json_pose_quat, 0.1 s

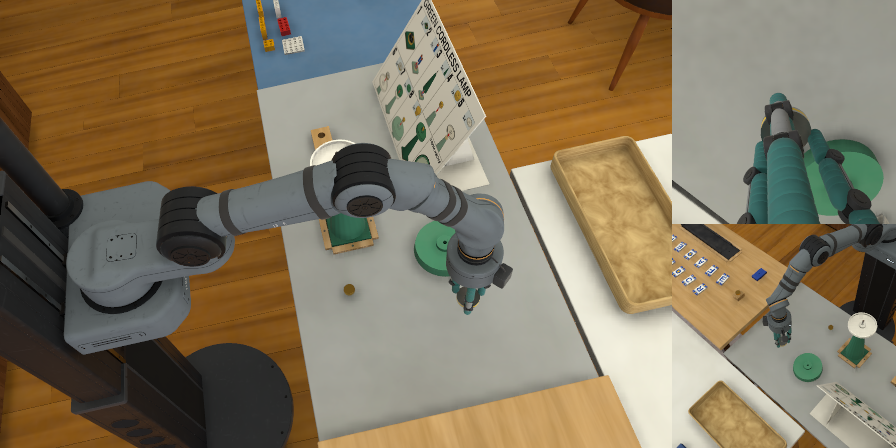R 684 -76 82, 3 0 -100, -99 -17 -3, 44. Camera 420 -563 1244, 2 53 -85, 98 -19 -10
{"arm": {"position": [0.684, -0.076, 0.082], "rotation": [0.010, -0.765, 0.644, -0.011], "gripper": 0.044}}

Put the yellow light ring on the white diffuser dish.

{"arm": {"position": [0.661, -0.043, 0.120], "rotation": [0.005, -0.765, 0.644, -0.006], "gripper": 0.035}}
